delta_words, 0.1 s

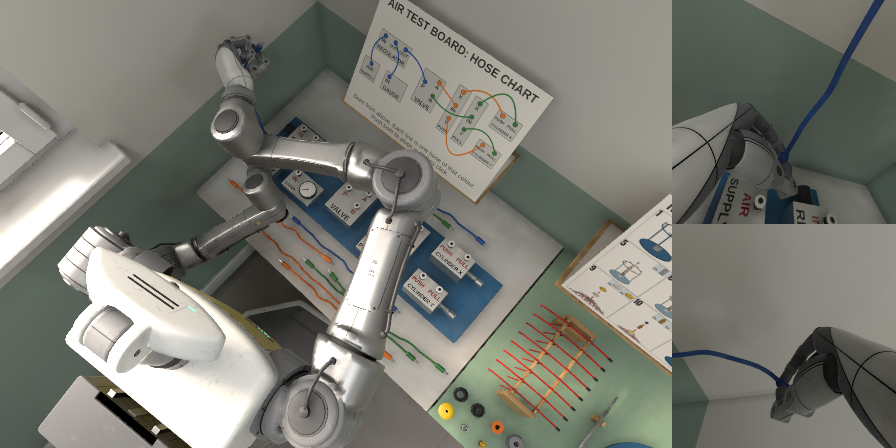R -228 827 661, 46 43 78, -65 -43 63, 0, tips 18 40 121, 19 62 123, 7 49 68, -11 47 60. L -280 1189 656, 40 53 75, 89 -3 -46, 0, tips 18 -40 120, 20 -61 122, 7 -47 77, -11 -44 68. Base. Camera 2036, -7 95 31, 100 7 0

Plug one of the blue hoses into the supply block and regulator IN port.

R right 0t502527484i505477486m500499500r500500500 L right 0 open 1t503475488i504523485m500500497r500500498 B500500500
